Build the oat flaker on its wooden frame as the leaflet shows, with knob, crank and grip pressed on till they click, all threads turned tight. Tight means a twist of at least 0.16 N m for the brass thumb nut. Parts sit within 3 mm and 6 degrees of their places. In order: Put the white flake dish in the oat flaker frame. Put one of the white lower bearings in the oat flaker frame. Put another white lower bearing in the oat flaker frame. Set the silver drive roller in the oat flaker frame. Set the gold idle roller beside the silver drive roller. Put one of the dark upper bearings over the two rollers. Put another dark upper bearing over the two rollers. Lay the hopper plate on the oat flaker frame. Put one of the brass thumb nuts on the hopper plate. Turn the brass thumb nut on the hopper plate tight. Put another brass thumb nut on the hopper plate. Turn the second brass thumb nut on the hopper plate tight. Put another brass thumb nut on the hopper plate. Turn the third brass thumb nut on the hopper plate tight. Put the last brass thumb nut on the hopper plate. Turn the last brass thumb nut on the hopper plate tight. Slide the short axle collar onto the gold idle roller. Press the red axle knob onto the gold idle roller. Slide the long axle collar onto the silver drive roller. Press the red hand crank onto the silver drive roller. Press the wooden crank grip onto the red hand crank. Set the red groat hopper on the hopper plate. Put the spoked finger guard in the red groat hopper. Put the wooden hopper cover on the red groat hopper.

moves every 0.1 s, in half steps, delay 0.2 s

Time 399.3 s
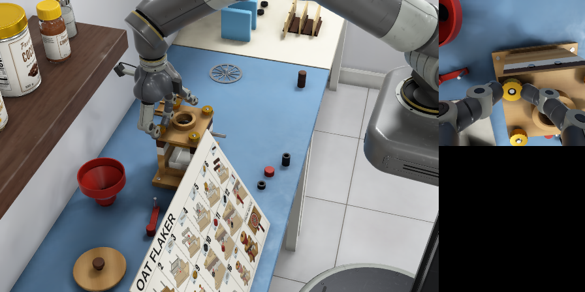C543 R462734523501600500563499578019t500478675i530624658m500520677r470615665e531613477

R498500501502610499500
R499500503502612499500
R499500503501612502500
R499500503501606502500
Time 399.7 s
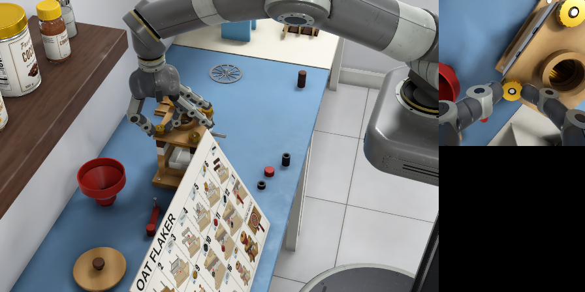C543 R461734523502600500600498504019t500478675i530624658m500520677r470615665e529620468

R501500502500568500500e494532473
R501500502500524500500
hold
R501500502500500500500
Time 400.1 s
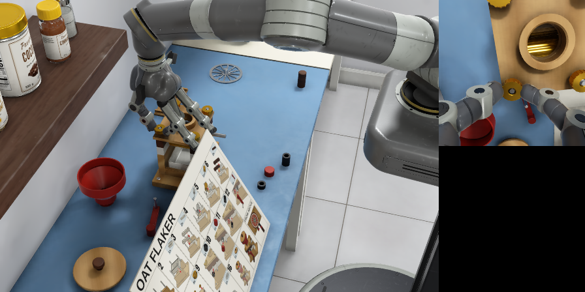C543 R461734523501600499589498454019t500478675i530624658m500520677r470615665e528627462

Rt500520492i500503497m500471487r500504497
Rt500508497i500501499m500488496r500502499
R501498502t500499500i500500501m500501500r500499500
Rt500498500m500502500r500498501
R501500502t500497500m500502500r500498501
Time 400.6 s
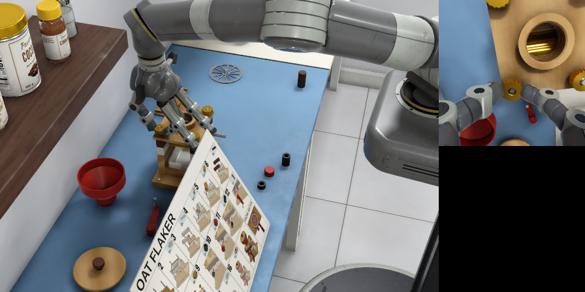C543 R461734523501600499589498454020t500477675i530623658m500521678r470616664e528627462

Rt500497500i500501499m500502500r500501500
hold
Rt500499500
R500500500500496500500t500499500i500502498m500502500r500504497
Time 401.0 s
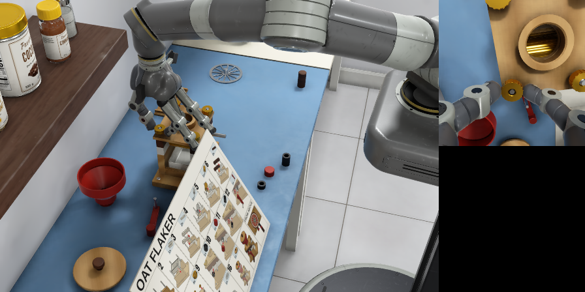C543 R461734523501600499589498454026t500474675i530622659m500524678r470615665e528627462

R500496500500458500500t500499500i500503497r500506495
R500492500500414500500r500507494
R500494500500394500500t500499500i500504496r500505495
R500498500500390500500r500505496
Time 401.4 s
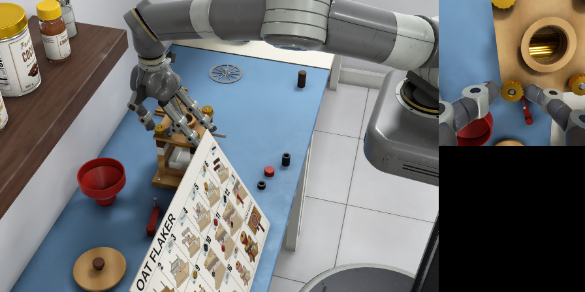C543 R461733523502600500599498486030t500473676i530621660m500526678r470620662e529622465

R502500499500390500500i500505496r500505496
R500498500500390500500i500503497
R500498500498390501500i500503497r500503497
R500498500497390502500
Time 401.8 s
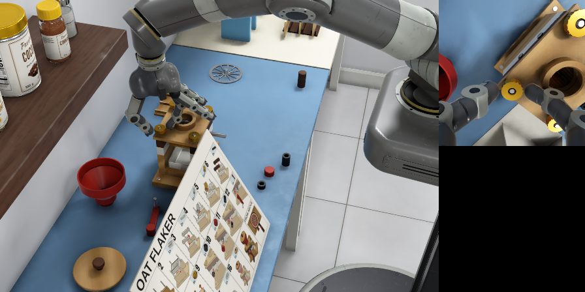C543 R461733523501600501583498556030t500472676i530623658m500526678r470623659e531614474

R501500502498390501500
R500500500500390500500
R500500500500390500500
R500498500499392498500
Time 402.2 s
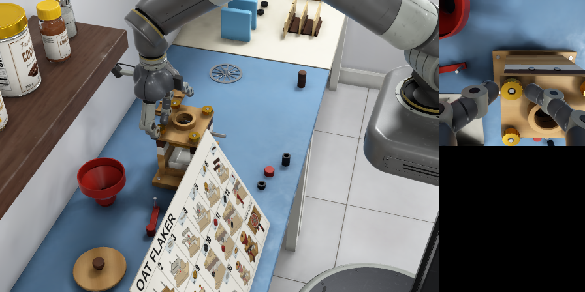C543 R461733523500600501512499599030t500472676i530625657m500526678r470624657e533608485

R500498500499392498500
R498498501500390500500e505488537
R500500500500390500500
R502500499499390498500
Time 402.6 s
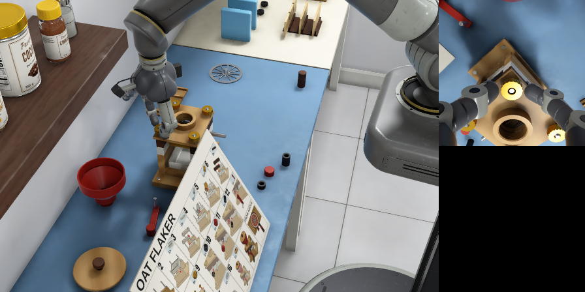C543 R461733523500600501433500575030t500472676i530625657m500526678r470625657e535604494

R500500500499390498500
R500500500500392500500
R500500500500392500500
R500500500500392500500
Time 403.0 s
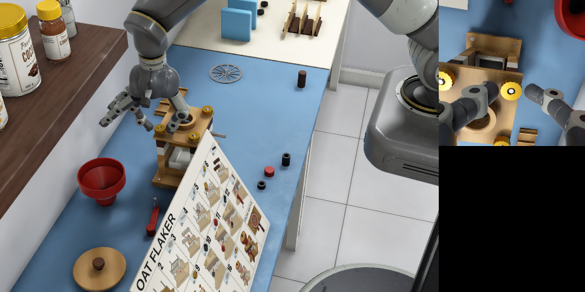C543 R461733523500600500400500499030t500472676i530625657m500526678r470625657e536603503

R500498500500390500500
R500500500499390498500e507500533
R500500500499390498500
R500500500500392500500
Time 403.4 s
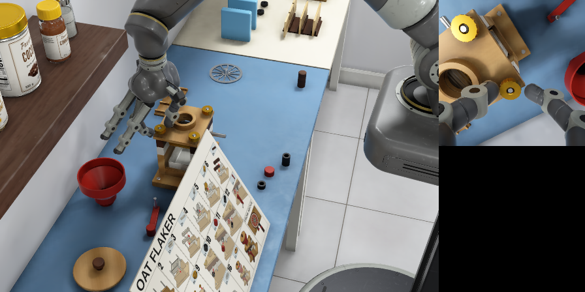C543 R461733523500600501435500424030t500472676i530625657m500526678r470625657e538602512

R500500500500392500500
R503500501500390500500
R500500500500390500500
R500500500499392498500
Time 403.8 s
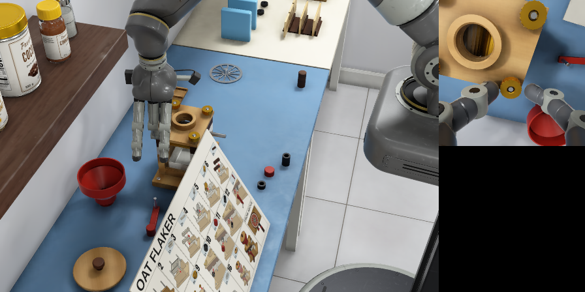C543 R461733523500600501524501403030t500472676i530625657m500526678r470625657e539603520

R500504500499390498500
R500508500500396500500e503510527
R500506500500434500500
R502502499500476500500
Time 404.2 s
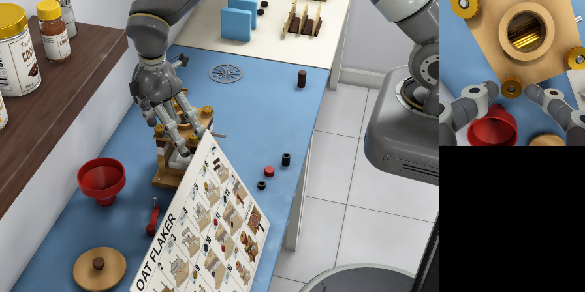C543 R461734523500600500583500445030t500472676i530625657m500526678r470625657e540605527

hold
hold
Rt500503500m500497500
Rt500504500m500495500
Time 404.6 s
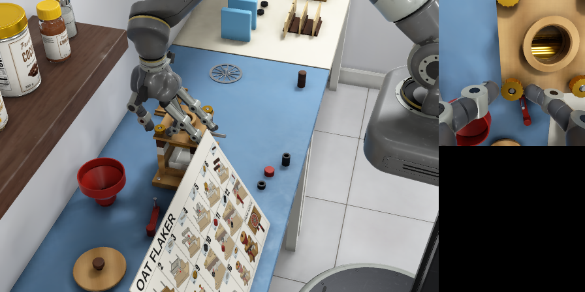C543 R461734523500600500593500463030t500472676i530625657m500526678r470625657e540605528

Rt500504500m500495500
Rt500504500m500495500
Rt500502499m500495498
Rt500510496i500494505m500483493r500495505
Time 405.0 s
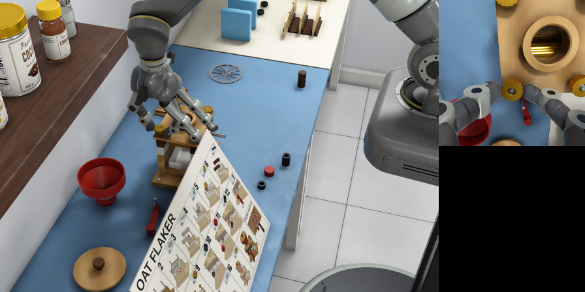C543 R461734523500600500593500462023t500476676i530625657m500522679r470625657e540605528

Rt500518493i500493506m500472487r500493506
Rt500521491i500493506m500468484r500493506
Rt500521491i500492506m500468484r500492506
Rt500522491i500492506m500467484r500492506
Ri500492506r500492506
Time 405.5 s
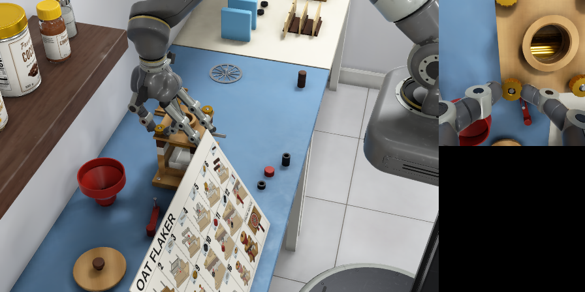C543 R461734523500600500593500462019t500477675i530618663m500519677r470618663e540605528

Rt500522491i500492505m500466484r500492505
Ri500492505m500465483r500492505
Ri500507495r500507495
Ri500513490r500513490
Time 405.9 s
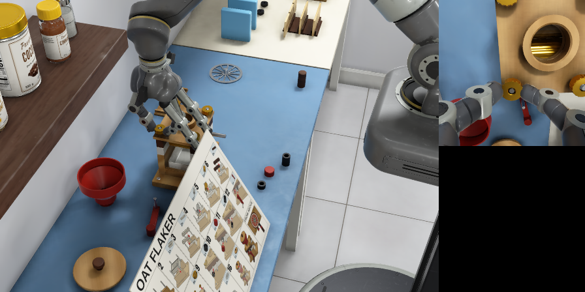C543 R461734523500600500593500462019t500477675i530608670m500519677r470608670e540605528

Ri500513490r500513490
Ri500512490r500512490
Ri500507495
Ri500505496r500506495
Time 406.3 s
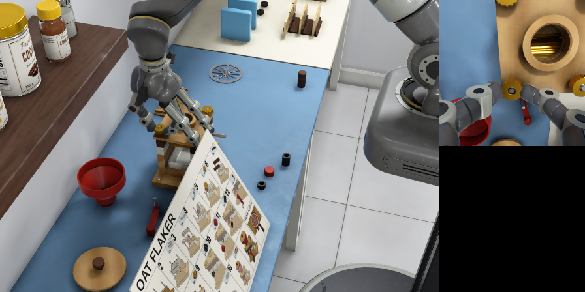C543 R461734523500600500593500462019t500477675i530619661m500519677r470619662e540605528

Ri500502498
hold
hold
hold
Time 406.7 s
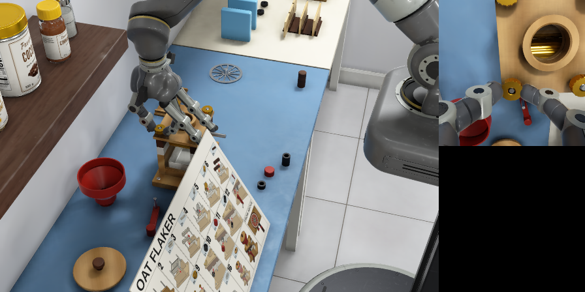C543 R461734523500600500593500462019t500477675i530623659m500519677r470626655e540605528

R501498502500548500500
R501498502500594500500
R500498500500610500500
R501498502501612502500
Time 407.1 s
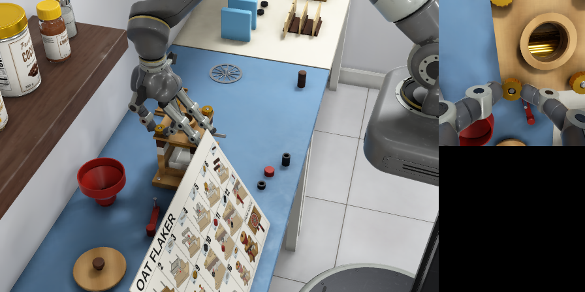C543 R461734523500600500581500441019t500477675i530621660m500519677r470627655e539605525

R503498501501612502500
R502498499500612500500
R502498499500612500500
R502498499500612500500
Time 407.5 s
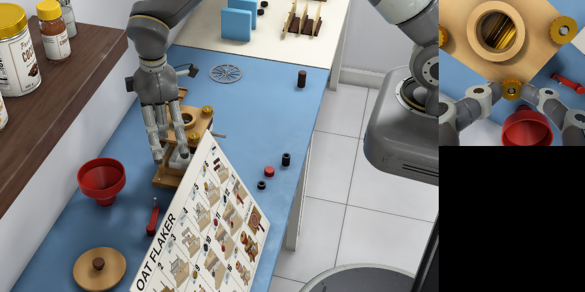C543 R461734523500600500509500400019t500477675i530621660m500519677r470627655e538603518

R503498498500612500500e492496455
R502498496500612500500
R502498496500612500500
R501498497500610500500
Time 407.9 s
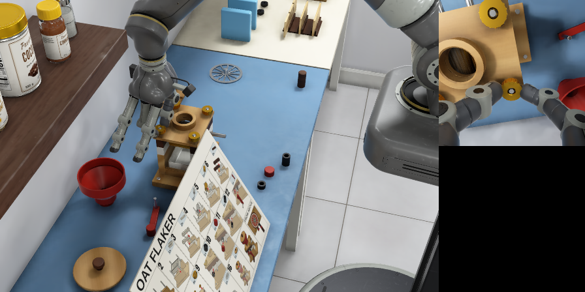C543 R461734523500600500431500428019t500477675i530621660m500519677r470627655e536603509

R501498497500610500500
R500498496500612500500
R500498496500612500500
R500498496500610500500
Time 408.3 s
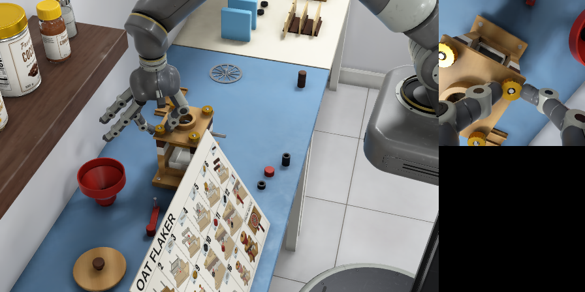C543 R461734524500600500401500515019t500477675i530621660m500519677r470627655e535604501

R498498494500612500500
R497498495501612502500e493514448
R498500497501610502500
R498498497500610500500
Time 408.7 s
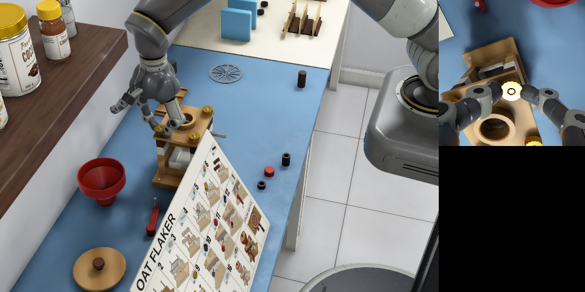C543 R462734523500600500446500584019t500477675i530621660m500519677r470627655e534606491

R496498498500612500500
R496500498501612502500
R496498498503610501500
R496500500503612498500
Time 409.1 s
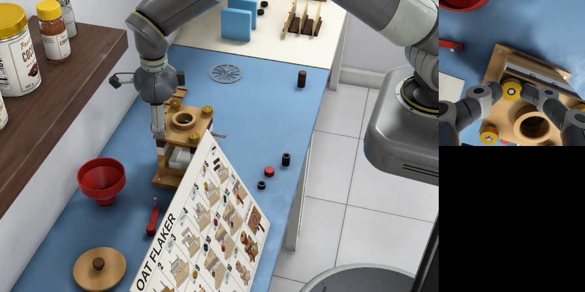C543 R462734523500600500517500599019t500477675i530621660m500519677r470627655e532610482

R496500500502612499500
R496498500503610501500
R497498502501610502500e489540453
R498500504501612502500
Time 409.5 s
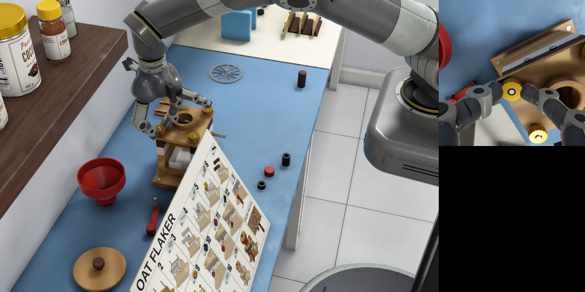C543 R462734523502600501585498553019t500477675i530621660m500519677r470627655e530617472

R498500504500612500500
R499498503500604500500
R499500503500564500500
R500500504500522500500
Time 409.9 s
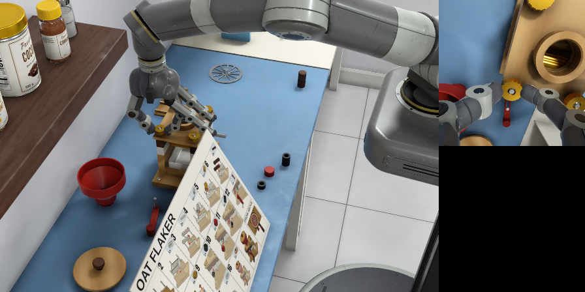C543 R461735522502600499596498472019t500477675i530621660m500519677r470627655e528626463

R500498504
hold
Rt500517494i500504497m500473488
Rt500506498i500501499m500490497
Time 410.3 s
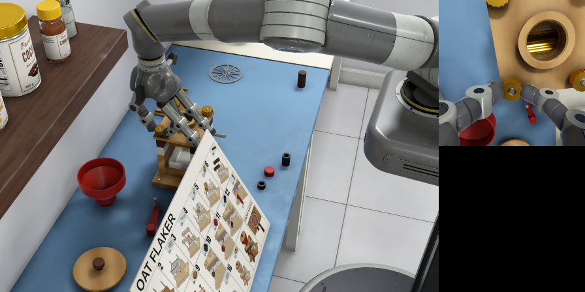C543 R461735522502600499589498454019t500478675i530621660m500520677r470627655e527627462

Rt500499500i500499500m500501500
Rt500498500i500499501m500502500
Rt500497500m500502500
Rt500497500
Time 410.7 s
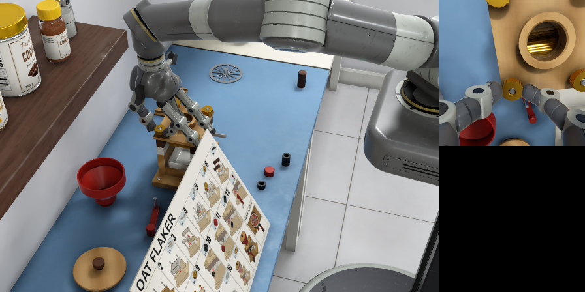C543 R461734523502600499589498454023t500476675i530622659m500523678r470627655e527627462

Ri500499501m500501499
Rt500499500
R502500499500492500500
R502496499500454500500t500501500
R500492500500412500500t500499500i500501499m500501500
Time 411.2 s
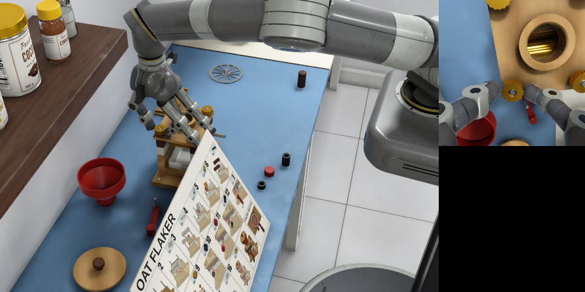C543 R461734523502600499589498455027t500473675i530622660m500524678r470627655e527626462

R500494500500392500500i500502498r500499501
R500498500500390500500m500502501
R499500498500390500500i500503497
R500498500500390500500i500504496r500499501
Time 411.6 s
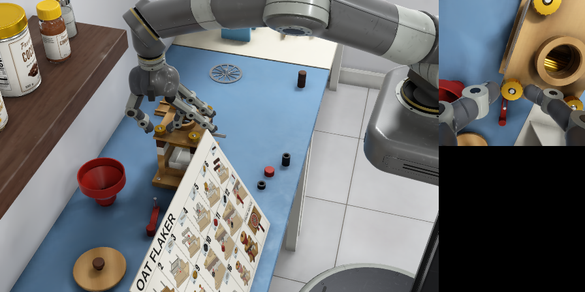C543 R461734523502600500598498520029t500473675i530621660m500525677r470626656e529618470

R501498502498390501500
R501500502497390502500i500505496
R500500500497390502500
R500498500498392501500
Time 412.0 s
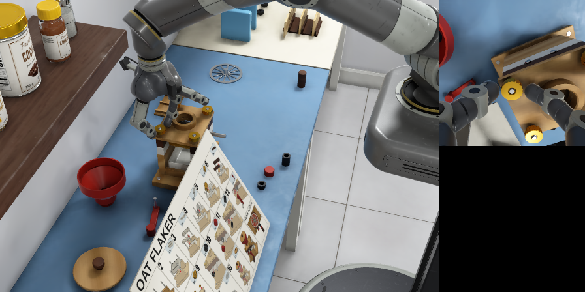C543 R461734523501600501550499587030t500473675i530621660m500526678r470625656e532610480

R500498500500392500500i500501499e508484538
R500498500500390500500
R500500500499390498500t500499501
R498500501500390500500
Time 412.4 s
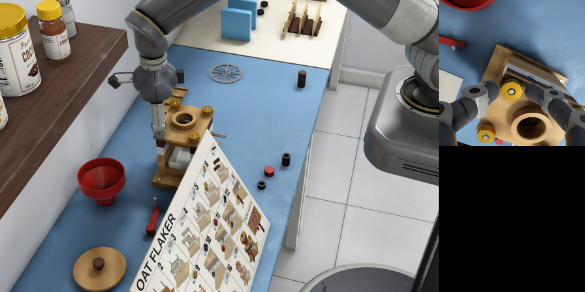C543 R461734523500600500468500595030t500473675i530625657m500526678r470625657e534606489

R500500500500390500500
R502498499500392500500
R500498500500392500500
R500500500499390498500
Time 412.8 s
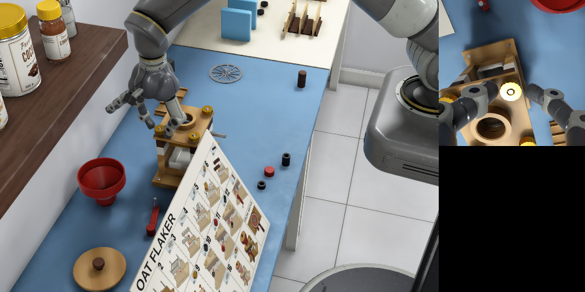C543 R461733523500600500408500538031t500471676i530625657m500526678r470625657e535603499

R500500500500390500500
R500500500500392500500
R500500500500392500500e503500531
R500500500500390500500
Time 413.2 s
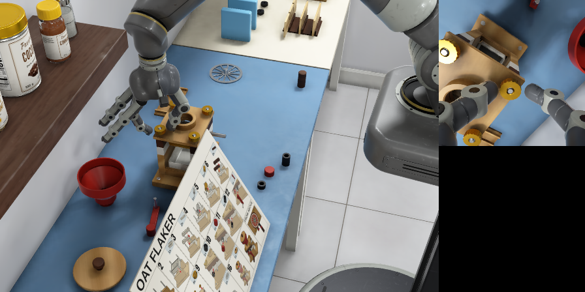C543 R461733523500600500410500456031t500471676i530625657m500526678r470625657e537602508

R500500500500390500500
R500500500500390500500
R500500500500390500500
R500500500500392500500
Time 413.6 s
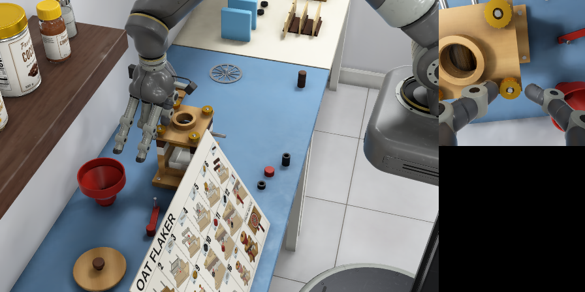C543 R461733523500600500474500403031t500472676i530625657m500526678r470625657e538603516

R502500499500392500500
R503500501500390500500
R501504502500390500500
R500508500500398500500
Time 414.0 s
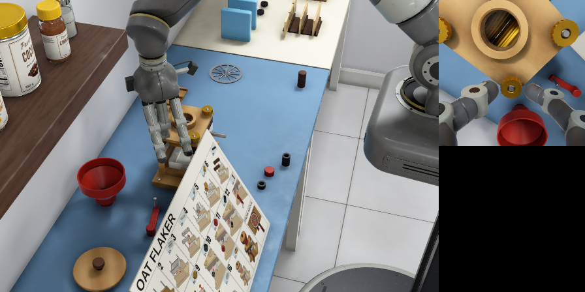C543 R461733523500600500555500417031t500472676i530625657m500526678r470625657e540604524

R499506498500438500500
R500502500500480500500
hold
hold
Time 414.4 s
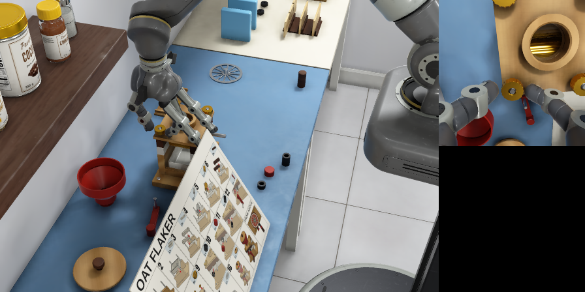C543 R461734523500600500593500462031t500472676i530625657m500526678r470625657e540606529

Rt500505500m500495500
Rt500506500
Rt500506500m500494500
Rt500506500m500499500
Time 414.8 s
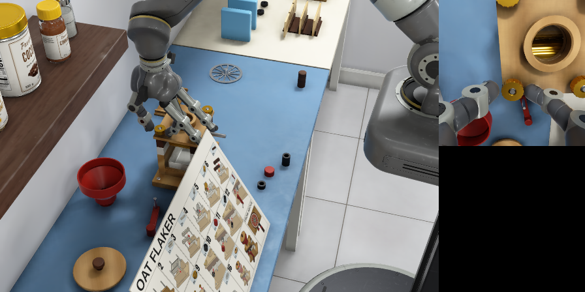C543 R461734523500600500592500462025t500475676i530625657m500523678r470625657e540606529

R500500500t500505498i500499501m500492497r500499501
Rt500514494i500495504m500478491r500495504
Rt500522490i500493506m500465483r500493506
Rt500524489i500493506m500463481r500493506
Rt500524489i500492506r500492506
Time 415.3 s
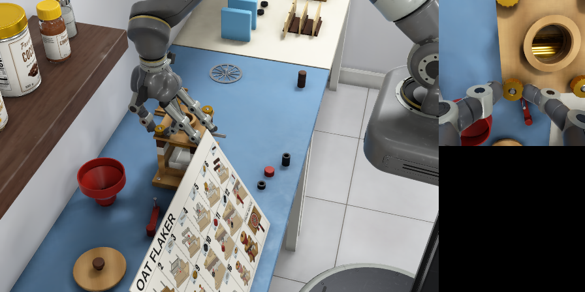C543 R461735523500600500592500462019t500478676i530621660m500521678r470621660e540606529

Ri500492506m500464482r500492506
Ri500492506r500492506
Ri500492505r500492505
Ri500492505r500492505
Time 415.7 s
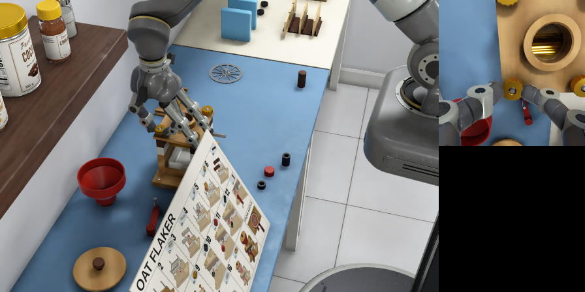C543 R461735523500600500592500462019t500479675i530612667m500520677r470612667e540606529

Ri500509493r500508494
Ri500513490r500513490
Ri500513490r500513490
Ri500511491r500512490
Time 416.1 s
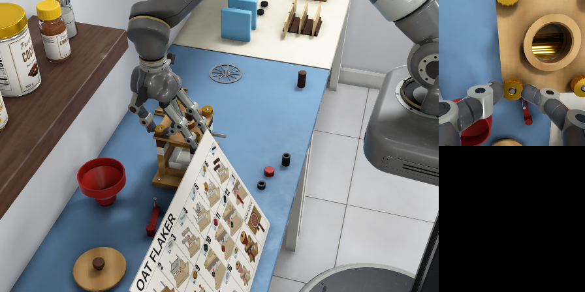C543 R461735523500600500592500462019t500479675i530614665m500520677r470614666e540606529

Ri500507495r500508494
Ri500505496r500505496
Ri500502498r500502498
hold
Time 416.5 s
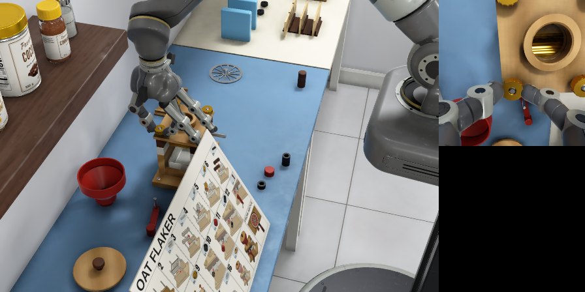C543 R461735523500600500592500462019t500479675i530625656m500520677r470626656e540606529

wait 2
R501498502500546500500e497494476
R501498502500592500500
R502498499500608500500
R503498501500610500500
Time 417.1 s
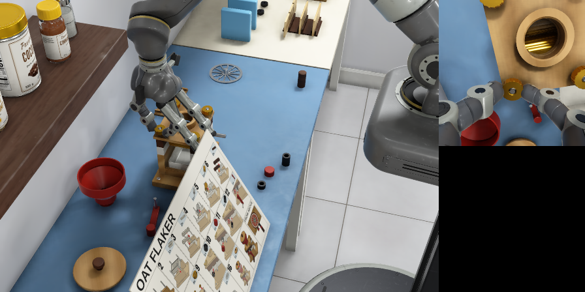C543 R461735523500600500574500433019t500479675i530626655m500520677r470626655e539605525

R502498499500610500500
R503498498500610500500
R512500500501612497500
R522500500498614497500
